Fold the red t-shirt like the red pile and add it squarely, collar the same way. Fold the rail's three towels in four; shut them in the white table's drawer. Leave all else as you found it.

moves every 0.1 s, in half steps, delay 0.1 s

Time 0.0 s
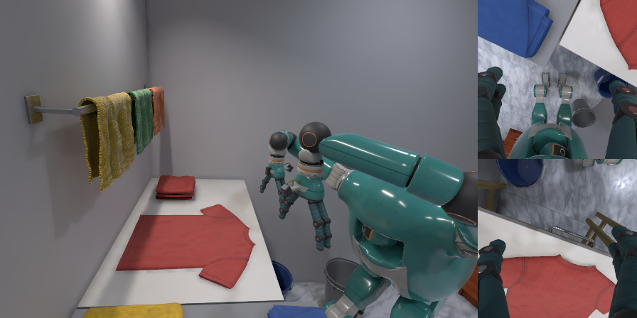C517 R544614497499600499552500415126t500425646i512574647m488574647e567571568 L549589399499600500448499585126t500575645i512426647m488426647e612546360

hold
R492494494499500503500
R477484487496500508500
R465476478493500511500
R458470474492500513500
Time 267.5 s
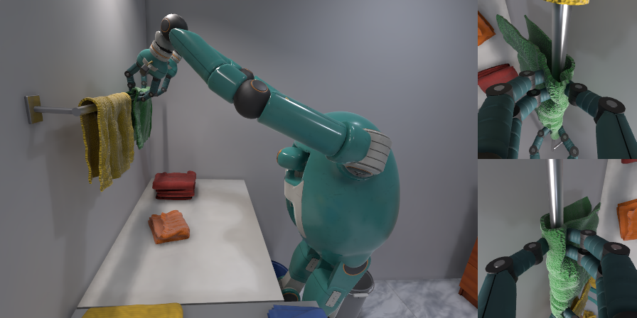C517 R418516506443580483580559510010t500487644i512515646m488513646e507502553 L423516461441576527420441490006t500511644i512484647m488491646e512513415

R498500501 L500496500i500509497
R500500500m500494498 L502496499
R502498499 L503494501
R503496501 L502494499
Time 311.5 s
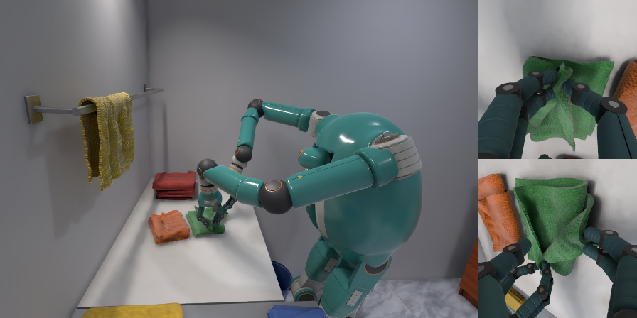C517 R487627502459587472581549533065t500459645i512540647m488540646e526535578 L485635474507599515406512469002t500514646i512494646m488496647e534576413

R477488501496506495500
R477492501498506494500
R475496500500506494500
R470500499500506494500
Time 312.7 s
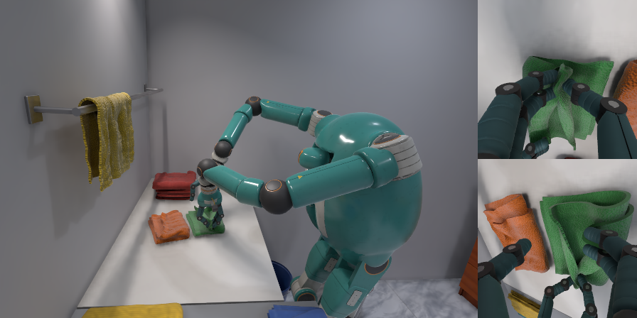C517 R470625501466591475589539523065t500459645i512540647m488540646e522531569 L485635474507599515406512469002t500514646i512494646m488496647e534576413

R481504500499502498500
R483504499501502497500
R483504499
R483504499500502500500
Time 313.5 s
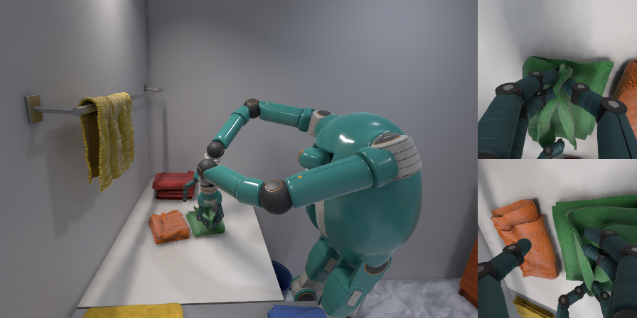C517 R463626501468592476590537521065t500459645i512540647m488540646e520534566 L485635474507599515406512469002t500514646i512494646m488496647e534576413

R498500507 L497500499t500486494m500511494
R496500512e501494504 L495500497t500494497i500500499m500501498
R495498516 L493500498t500510500i500483501m500483500
R496498518 L493500498t500521500i500473501m500477500
R497498522 L491498499t500522500i500474500m500471499
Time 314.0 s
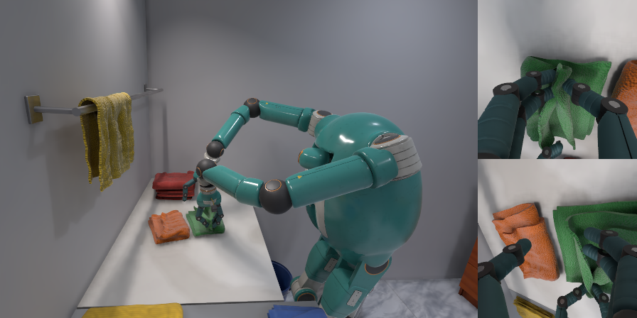C517 R463626503467592476590538521065t500459645i512540647m488540646e520533567 L484635474507599515406512469008t500516645i512489646m488492647e534576413

R496500520 L491498499i500483500
R497500518 L491498497t500505500i500493500m500489500
R498498513 L489498497t500501500i500498500m500496500
R499490509 L489498497
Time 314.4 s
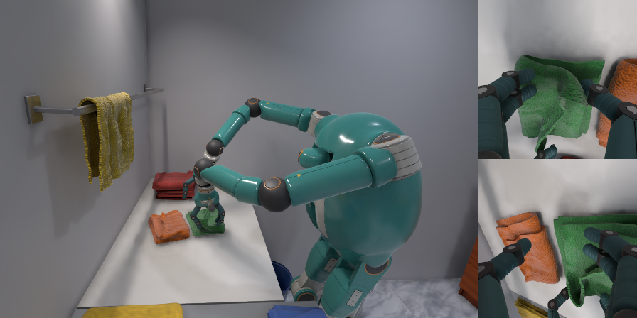C517 R462626507467592476590538521065t500459645i512540647m488540646e522533569 L482635473507599515406512469055t500537646i512465647m488465646e533575414

R501480508 L489498497
R504474507 L490500495
R506474506 L491500497
R506474504 L491500497
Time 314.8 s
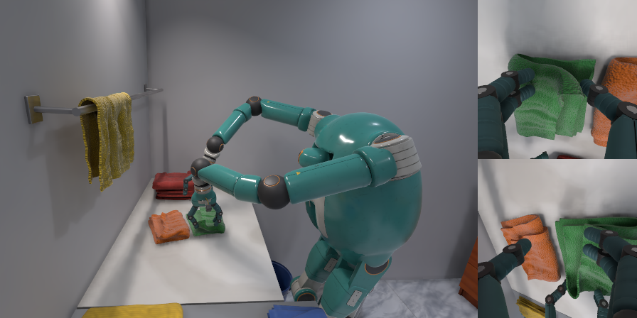C517 R462622509467592476590538521065t500459645i512540647m488540646e523531572 L480634472507599515406512469055t500537646i512465647m488464647e533573415

R506474506 L493498498
R511482507499500498500 L495498497
R513490508 L495498497
R516494505502498499500 L497494499499500503500
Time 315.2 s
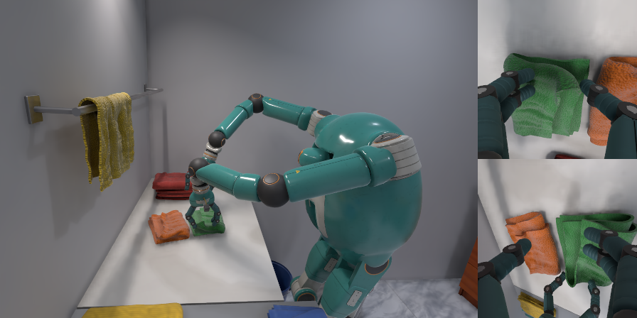C517 R464617510468592476590537521065t500459645i512540647m488540646e525528574 L478634472507599515406512469055t500537646i512465647m488464647e532572416

R520498504e506488504 L499488498499500504500
R525500500501498497500e506488504 L501484496499500504500
R528502497501496497500 L501482496500498506500
R532504494 L501480496499498509500
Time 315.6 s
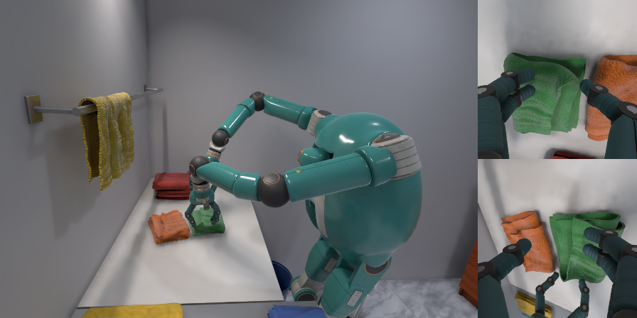C517 R468616511469592477590536523065t500459645i512540647m488540646e527526576 L478632471505599515405509469055t500537646i512465647m488464647e532572414

R533504491501498497500 L500476494499500509500
R533504491 L503476495499500509500
R531506492502498499500 L503476495501500508500
R530506490 L501478496500500506500
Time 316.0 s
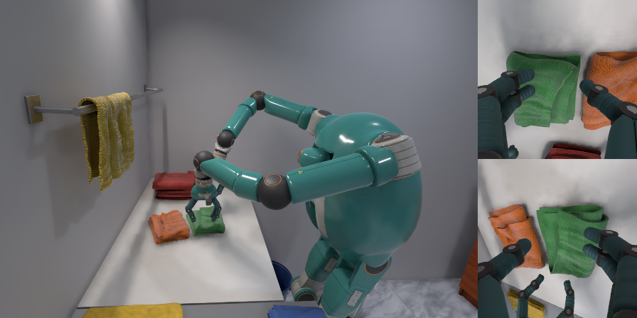C517 R476617510470593477590535525065t500459645i512540647m488540646e527525577 L478627470498599514405503468055t500537646i512465647m488464647e532571409

R528506489499498498500 L501480496498498507500
R526506489499498498500 L501484497500498506500
R525506492 L501488497499500504500
R515504495 L499492498
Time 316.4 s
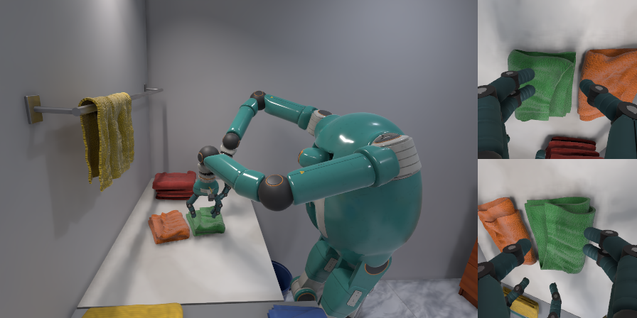C517 R482619508471593477590534526065t500459645i512540647m488540646e528525577 L478622469493599514405497467055t500537646i512465647m488464647e532570406

hold
hold
R497482492t500504500i500496500m500496500 L497482492499502503500t500496500i500504500m500504500
R494464487499500503500t500505500i500495500m500495500e503476495 L495462485497502505500t500496499i500503499m500503499
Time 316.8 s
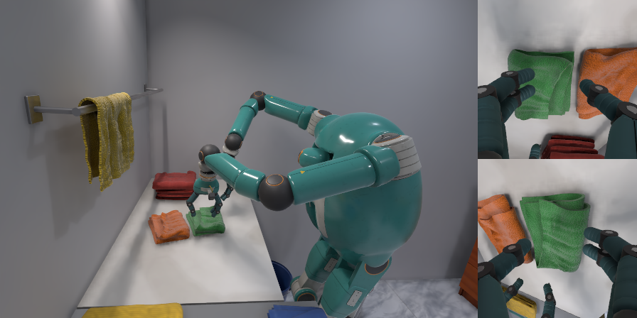C517 R484619507471593477590534526065t500459645i512540647m488540646e528525578 L478621469492599513405496468055t500537646i512465647m488464647e532569405

R491454486497502503500t500505500i500495500 L494452481498504507500t500487497i500510498m500510498
R492454488497502503500t500505500i500495500m500495500 L495454478498504507500t500497500i500502500m500502500
R489450487497502503500t500505500i500495500m500495500 L493448479498504507500t500490498i500508499m500508499
R489448485497502503500t500503500i500498500m500498500 L492446477498504507500t500504501i500498501m500498501
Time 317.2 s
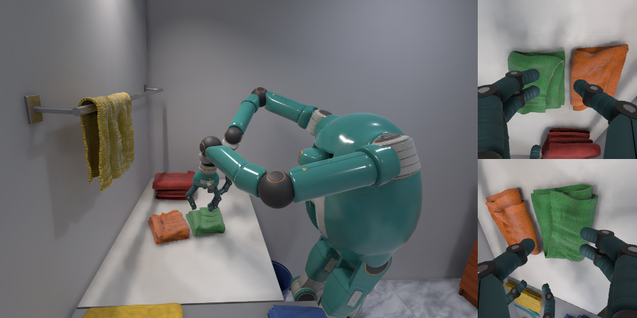C517 R482610504469592475590537525054t500464645i512535647m488535646e529520577 L477612465487598512405491470040t500528644i512471646m488471646e532565401

R488444483497504505500t500511498i500492499m500492499 L492444475496504508500t500504501
R487440481497504505500t500503500i500497500m500497500 L493440473497504509500
R487436481495502504500t500509498i500492499m500492499 L491432473497504509500
R485432480495502504500t500496501i500502500m500502500e511468494 L491430472497504509500
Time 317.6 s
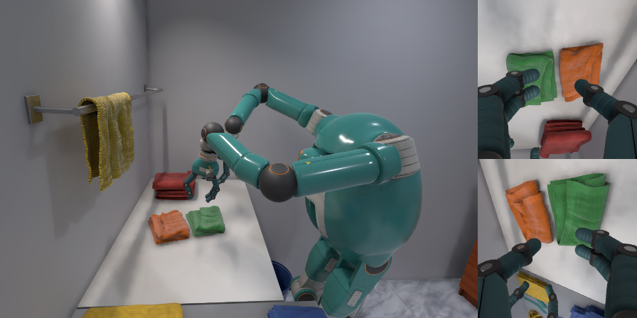C517 R480598500466590474589540522040t500472644i512529646m488529646e530515577 L475599460481598511405484473044t500531645i512470647m488470646e531558396

R484428478496504506500 L490424470496506512500
R486424475496504506500m500504501 L491422465496506512500
R484422476496504506500 L491420465495506510500
R484418476496504506500 L489416466496504512500
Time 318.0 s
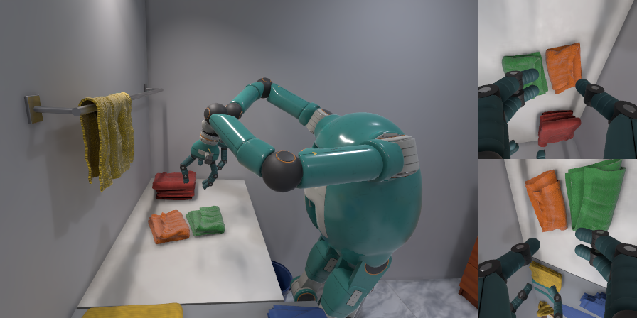C517 R477581495462588471588544518044t500469645i512530646m488530646e532509575 L473582453473596508406476478045t500531645i512470647m488469646e532549391

R483416474494504506500 L488412464496506512500
R482414472494504506500e507470483 L487410462496506512500
R483414474496504506500e508466479 L489410461496506514500e508460487
R483414474496502508500e508468479 L489412461496506514500
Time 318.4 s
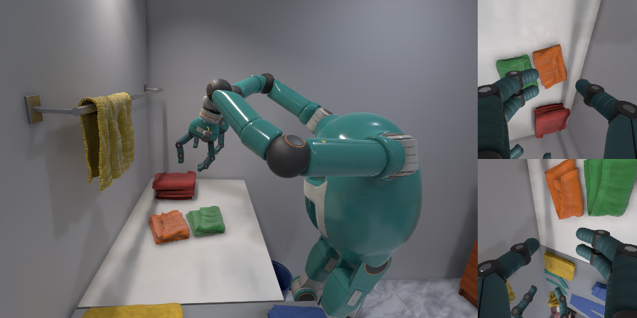C517 R473563490457585469586548513046t500468645i512531646m488531647e534503572 L470563445465593507407466483045t500531645i512470647m488469646e533539387

R481416475494504506500 L487414462494506513500
R481416475494504506500 L488414464494506513500
R483416474494504506500 L489414466496506512500
R486422475496504506500 L489420466497504511500
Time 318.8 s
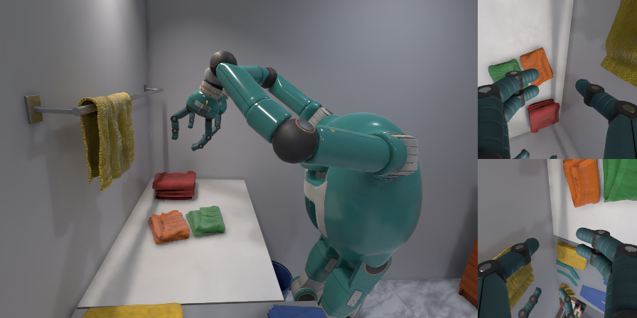C517 R469544484453581467584553509046t500468645i512531646m488531647e535498568 L467543436456590505411457489045t500531645i512470647m488469646e535529385

R486428477496502506500e503476472 L489424468496504512500
R485432480496502506500 L492428469496506512500
R485434482496504506500 L492434471497504509500
R487438481496504506500 L491438473497504509500
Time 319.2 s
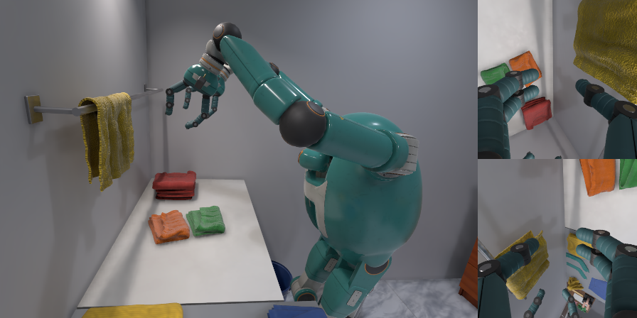C517 R466527479449578465582556505046t500468645i512531646m488531647e535493562 L465526429448586505414449494045t500531645i512470647m488469646e538521384

R490442482497502505500 L492442475497504509500
R489448485497502505500 L492446477497504509500
R489450485497502505500e504484473 L493450479496504508500
R491454486497502503500e506482473 L494452481498502507500
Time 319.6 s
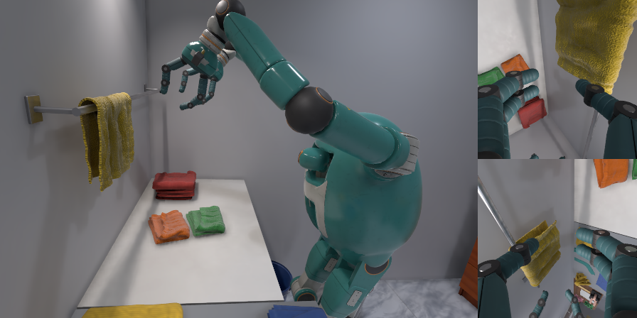C517 R463514475445576464580559502046t500468645i512531646m488531647e535490556 L463513423443582504418443498045t500531645i512470647m488469646e540514384

R491454486497502503500 L494452481498502507500
R492462488497502503500 L494460481498502507500
R496476493 L497474491
hold
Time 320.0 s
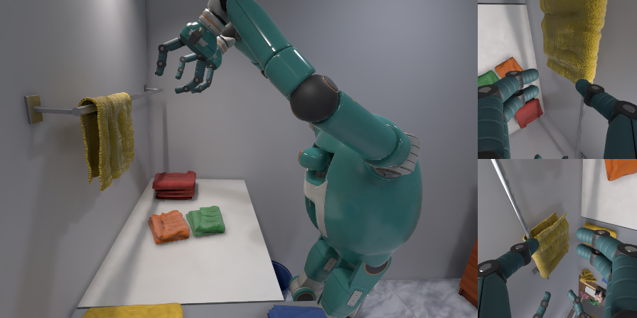C517 R461504472443574463579561500046t500468645i512531646m488531647e536487550 L462503419439579504421439500045t500531645i512470647m488469646e542508386

R498500501
hold
B501500501
L499500498 B510501509
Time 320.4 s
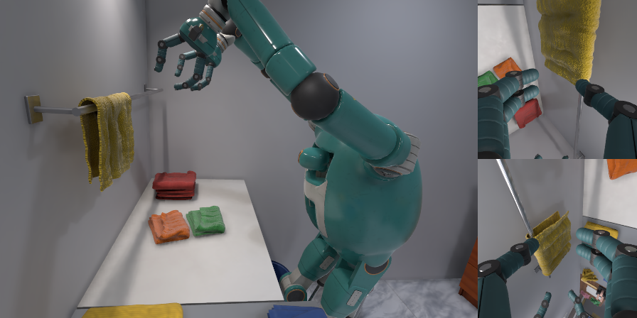C517 R461503472443573463579561499046t500468645i512531646m488531647e536487550 L462502419439579504421438500045t500531645i512470647m488469646e542508386

B525504523
R491504497 B538506535
B543507539
B538506534
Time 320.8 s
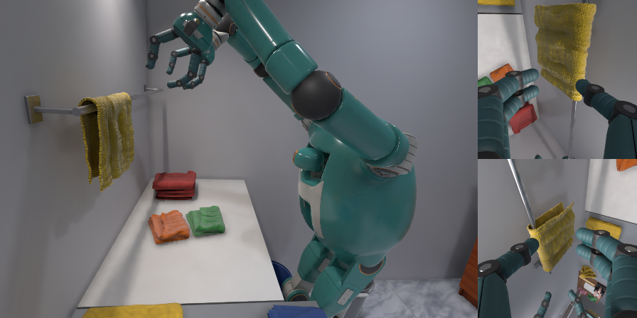C517 R454503461445573459579562504046t500468645i512531646m488531647e523487542 L458501407438578500422438495045t500531645i512470647m488469646e539508379

B524504522
hold
hold
hold
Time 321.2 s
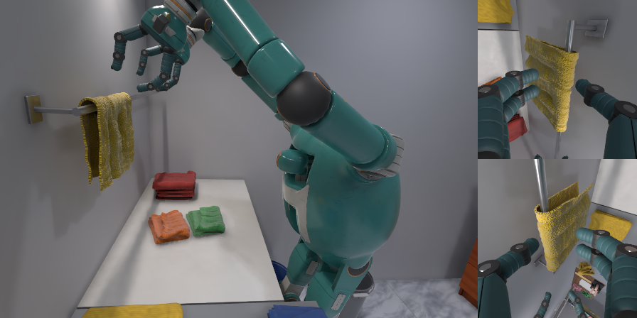C517 R442504445449574456579561510046t500468645i512531646m488531647e507487532 L449502392439579496422439489045t500531645i512470647m488469646e535508371

hold
hold
hold
hold
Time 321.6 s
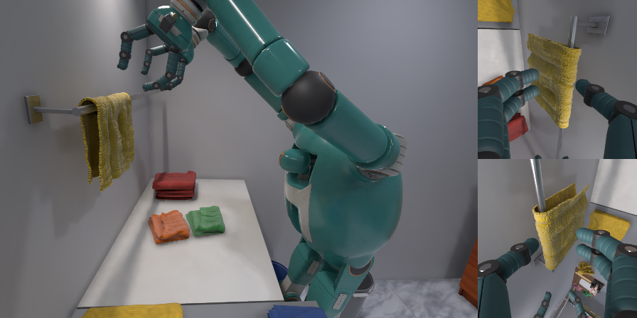C517 R443504446448573456579561510046t500468645i512531646m488531647e508487533 L451502393439579496422439490045t500531645i512470647m488469646e535508372

hold
R500500500
hold
R495500497t500501500m500499500 L496500499t500499500i500501500m500501500
